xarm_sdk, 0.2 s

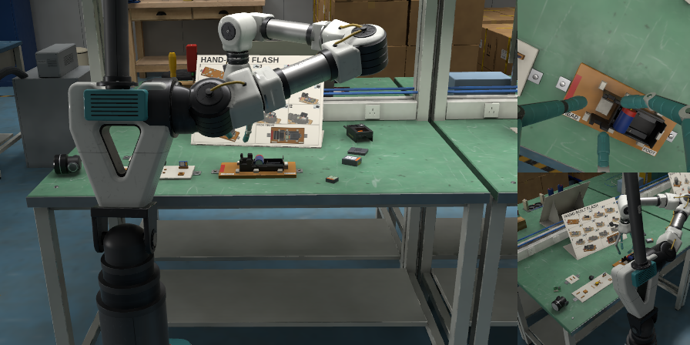R 390 -235 906, 3 0 -100, 0 -100 0, 48, tips 0 -30 200, 26 15 200, -27 15 200. Base. Camera -1201 -416 1398, 93 8 -35, 8 -100 -2
arm.set_servo_cartesian([389.7, -234.9, 906.1, 179.9, -1.6, 0.0])
arm.set_gripper_position(231)
arm.move_thumb(0.0, -29.7, 200.0)
arm.move_index(26.2, 15.1, 199.8)
arm.move_middle(-26.6, 14.9, 200.0)
base.move(0.0, 0.0, 0.0)

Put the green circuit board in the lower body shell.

arm.set_servo_cartesian([404.8, -149.9, 911.4, 180.1, -0.9, -5.3])
arm.set_gripper_position(229)
arm.move_thumb(0.0, -29.6, 200.0)
arm.move_index(25.7, 15.0, 199.8)
arm.move_middle(-26.2, 14.7, 200.1)
base.move(0.0, 0.1, 0.0)
